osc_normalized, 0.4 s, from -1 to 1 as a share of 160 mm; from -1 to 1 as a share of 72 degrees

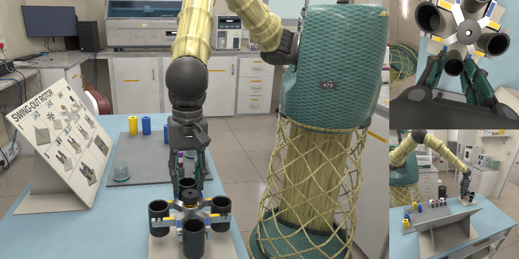R 874 -254 126, 0 -1 -100, 56 -83 0, 41. Camera 1387 5 475, -84 -40 -37, -43 90 1

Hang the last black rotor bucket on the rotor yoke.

[0.001, 0.001, -0.074, 0.000, 0.000, 0.000, 0.44]
